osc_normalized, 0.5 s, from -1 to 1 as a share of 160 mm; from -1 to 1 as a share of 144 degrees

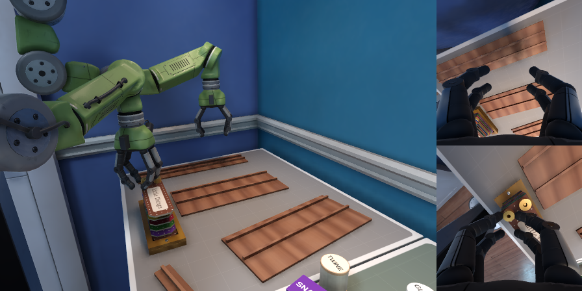R 242 68 97, 0 0 -100, 85 -52 0, 19, tips 19 -18 147, 18 17 146, -18 16 146, -18 -17 146. L 515 287 140, 0 0 -100, 94 -35 0, 67, tips 18 42 147, 18 -42 146, -18 -42 147, -18 42 147. Base. Camera 241 -589 386, 30 90 -31, 94 -33 -5

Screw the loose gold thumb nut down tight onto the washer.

[-0.044, 0.047, 0.000, 0.000, 0.001, -0.225, 0.99, 0.000, 0.075, -0.032, 0.000, -0.096, -0.045, 0.000, -0.098, -0.045, 0.000, 0.094, -0.041, 0.000, 0.000, 0.000, 0.000, 0.000, 0.000, -0.07, 0.000, 0.000, 0.000, 0.000, 0.000, 0.000, 0.000, 0.000, 0.000, 0.000, 0.000, 0.000, 0.000, 0.000, 0.000]
